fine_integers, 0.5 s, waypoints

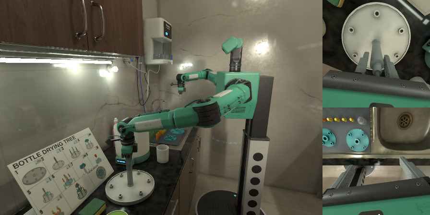R 437 -378 292, 0 0 -100, 0 -100 0, 110. L 647 529 128, 0 -1 -100, 20 -98 1, 36. Base. Camera 357 1268 609, 16 -96 -23, -99 -16 -2
43693,-37832,29174,31411,16,-19,11000,64671,52930,12776,31161,3069,14,3573,0,0,0

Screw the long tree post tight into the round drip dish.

43651,-37841,29095,31417,16,-7,11000,64674,52926,12669,25573,18163,-51,3573,2,2,-1
